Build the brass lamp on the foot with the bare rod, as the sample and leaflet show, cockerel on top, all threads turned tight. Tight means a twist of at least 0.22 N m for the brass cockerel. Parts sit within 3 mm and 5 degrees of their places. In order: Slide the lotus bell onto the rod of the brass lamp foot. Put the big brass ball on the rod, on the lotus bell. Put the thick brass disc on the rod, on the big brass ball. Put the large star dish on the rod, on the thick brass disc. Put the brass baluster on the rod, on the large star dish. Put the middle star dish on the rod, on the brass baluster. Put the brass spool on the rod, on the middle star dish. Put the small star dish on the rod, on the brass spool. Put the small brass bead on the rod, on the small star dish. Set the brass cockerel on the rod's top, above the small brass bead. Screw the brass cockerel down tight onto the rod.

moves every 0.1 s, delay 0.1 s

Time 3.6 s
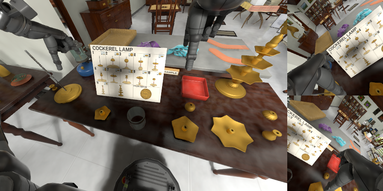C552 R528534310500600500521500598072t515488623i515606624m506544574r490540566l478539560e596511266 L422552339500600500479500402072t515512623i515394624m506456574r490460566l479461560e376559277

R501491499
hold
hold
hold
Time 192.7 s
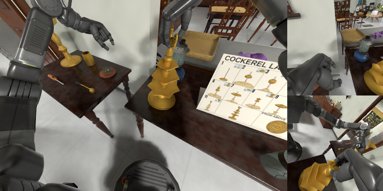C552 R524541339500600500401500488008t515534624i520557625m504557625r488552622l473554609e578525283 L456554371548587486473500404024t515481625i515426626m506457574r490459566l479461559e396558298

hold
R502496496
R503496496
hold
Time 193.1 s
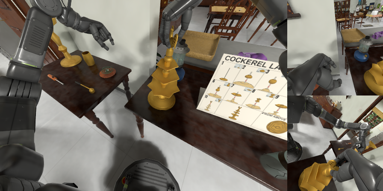C552 R524541338500600500401500488008t515534624i520557625m504557625r488552622l473554609e579525283 L456553371548587486473500404024t515481625i515426626m506457574r490459566l479461559e395558298

hold
hold
R501499497
R501501497
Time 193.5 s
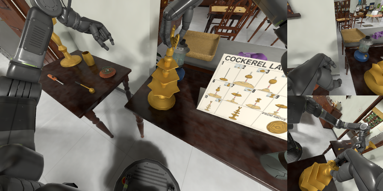C552 R524541338500600500401500488008t515534624i520557625m504557625r488552622l473554609e579525282 L456553371548587486473500404024t515481625i515426626m506457574r490459566l479461559e395558298

R501502498
R501502499
hold
R501501498
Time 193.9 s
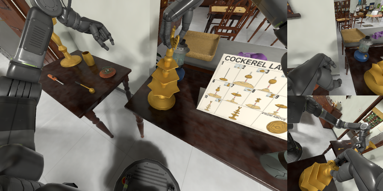C551 R524541338500600500401500488008t515534624i520556625m504557625r488552622l473554609e580525282 L456553371548587486473500404024t515481625i515426626m506457574r490459566l479461559e395558298

R501501498500504500500
R501501498500510500500
R501500498500517500500
R500500498499522500500e518497492
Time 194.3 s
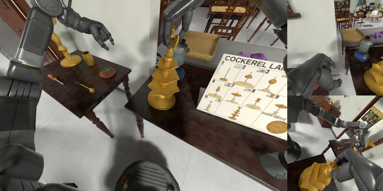C552 R524542338500600500400500494008t514534624i520556625m504557625r488552622l473554609e582526282 L456554371548587486473500404024t515481625i515426626m506457574r490459566l479461559e396558298

R500500499500526500500
R500500499500529500500
R500500499500531500500
R500499499500531500500e515489486
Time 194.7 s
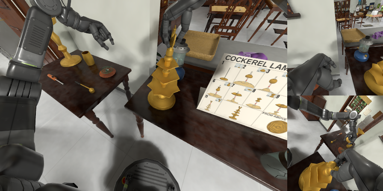C552 R524541338500600500404500526008t514534624i520556625m504558625r488552622l473554609e589524277 L456553371548587486473500404024t515481625i515426626m506457574r490459566l479461559e396558298

R500499499500531500500
R500499499500531500500e508483486
R501500500500532500500
R501499500500531500500
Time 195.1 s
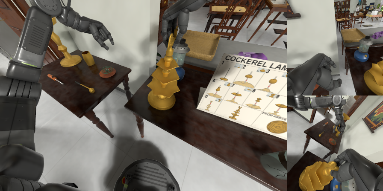C552 R523542339500600500422500563008t514534624i520556625m504558625r488552622l473554609e594519273 L456553371548587486473500404024t515481625i515426626m506457574r490459566l479461559e395558298

R502499500500528500500e497482490
R502499500500524500500
R502499499501519500500t503518493
R502499499501515500500
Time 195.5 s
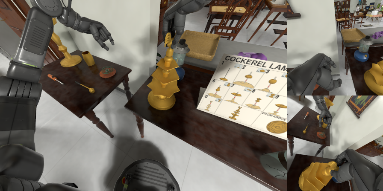C552 R523541340500600500450500587008t514534624i520556625m504558625r488552622l473554609e594512269 L456554371548587486473500404024t515481625i515426626m506457574r490459566l479461559e396558298

R502499499500509500500
hold
hold
hold
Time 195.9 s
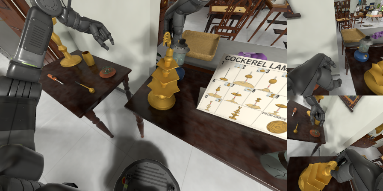C552 R523542340500600500463500593008t515535624i520557625m504558626r488552622l473554609e593509268 L456553371548587486473500404024t515481625i515426626m506457574r490459566l479461559e396558298

R502500498t501509497i500494498m501496498
R502499497t500499501i500499500m500499500
Rt500498500i500500499m500500499r500501500l500501500
Rt500498500i500500499m500501499r500502500l500502500
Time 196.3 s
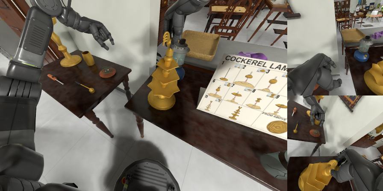C552 R523542340500600500463500593009t515535624i521558626m504559626r488552622l473554609e593509267 L456553371548587486473500404024t515481625i515426626m506457574r490459566l479461559e396558298

Rt500497499i500501499m500501499r500503500l500503500
Rt500497500i500501500m500501500r500503500l500504500
Rt500492500i500508500m500508499r501508499l500508500
Rt500487501i500515500m500515499r500519500l500514500
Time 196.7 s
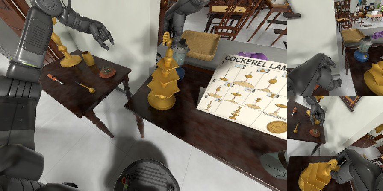C552 R523542340500600500463500593015t515532624i521561625m504562626r488555622l473557609e593509268 L456553371548587486473500404024t515481625i515426626m506457574r490459566l479461559e396558298

Rt500483500i500519499m500516499r500522500l499517501
Rt500482500i500518500m500517500r499523500l500521501
Rt500482500i500516500m500516500r500515500l499522499
Rt500482500i500516500m500517500r500517500l500520496
